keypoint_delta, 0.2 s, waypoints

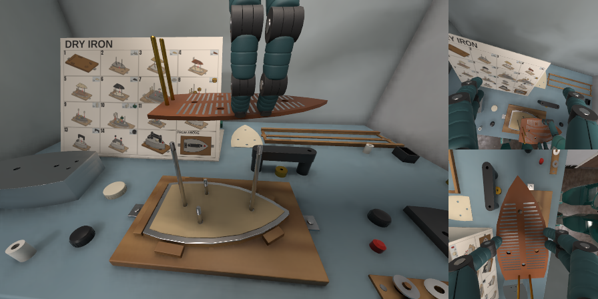R 25 30 173, 2 100 -1, 1 -1 -100, 68, tips 0 -44 145, 12 40 147, -12 43 147. L -122 -177 326, 9 86 49, 98 -16 10, 126, tips 0 75 145, 12 -74 147, -12 -74 147. Base. Head -8 32. Camera 225, 0 53 85, 100 0 0

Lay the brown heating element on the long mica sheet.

R478505481506501483493500513t500532493i500475495m500473496 L500500500 E500500
